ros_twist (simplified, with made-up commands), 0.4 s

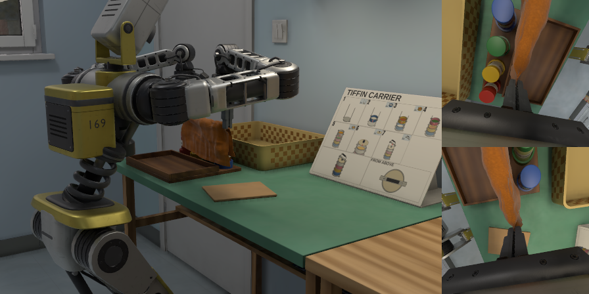R 401 -25 170, 0 1 -100, 100 -8 0, 2. L 419 200 168, -1 -2 -100, -100 8 1, 3. Base. Camera -709 -1252 446, 65 73 -20, 75 -66 -1

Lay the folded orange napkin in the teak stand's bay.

right_twist: {linear: {x: 0.027, y: 0.195, z: -0.020}, angular: {x: 0.01, y: -0.01, z: -0.11}}
right_gripper: {position: 0.003}
left_twist: {linear: {x: 0.051, y: 0.194, z: -0.020}, angular: {x: 0.00, y: 0.00, z: -0.09}}
left_gripper: {position: 0.003}
cmd_vel: {linear: {x: 0.000, y: 0.000}, angular: {z: 0.000}}
